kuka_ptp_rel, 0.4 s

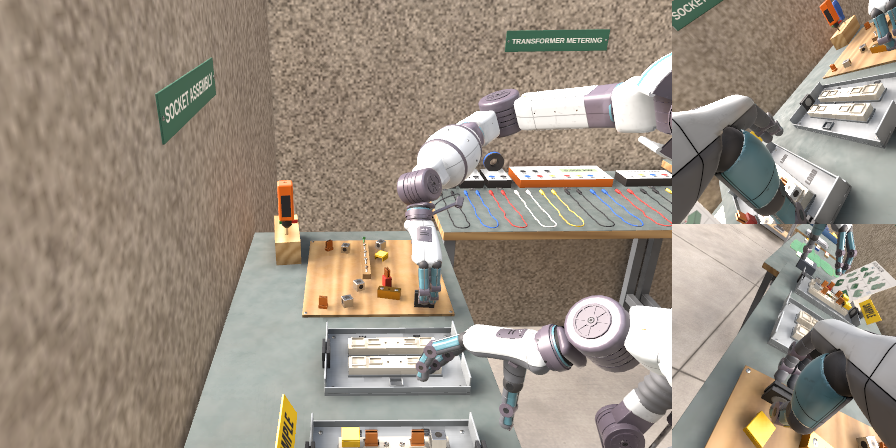R joints 90 50 -92 107 98 -49 -42, 591 -86 899, 0 -1 -100, 0 100 -1, 28, tips 22 33 153, 33 81 155, 9 82 154. L joints 62 90 -70 131 25 -26 49, 557 345 971, 31 -4 -95, -84 45 -30, 119, tips 21 14 152, 30 -130 154, 6 -130 154. Torso joints 514. Base. Camera 698 1068 1592, 9 -91 -41, -100 -9 -1

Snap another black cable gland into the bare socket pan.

R: PTP_REL {A1 -0.08, A2 -0.01, A3 0.02, A4 -0.07, A5 -0.01, A6 0.01, A7 -0.07}
R: GRIP(26.4)
R: SET_thumb({thumb_x 0.3, thumb_y 1.4, thumb_z -0.2})
R: SET_index({index_x 0.5, index_y 0.5, index_z -0.2})
R: SET_middle({middle_x 0.0, middle_y -0.4, middle_z -0.2})
